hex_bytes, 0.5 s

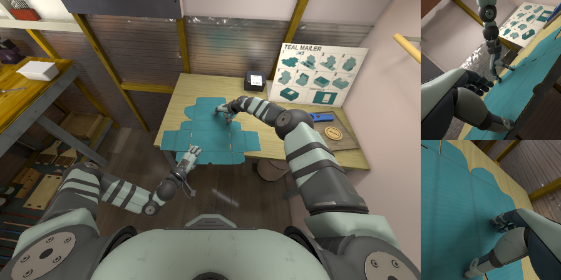R 62 650 547, -3 100 2, -70 -3 71, 81, tips 13 -8 104, 18 86 105, 4 85 105, -10 86 102. L -59 623 293, 29 78 56, -33 63 -70, 64, tips 12 -1 105, 17 -77 106, 3 -78 105, -10 -78 102. Base. Head 0 58. Camera 1523, 0 85 53, 100 0 0

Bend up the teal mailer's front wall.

7FA7FA8378008008000177FF80A80C8008008008008008008008008007B37E89CB92577C78B359800800800800800800800800800800800800800800800800800
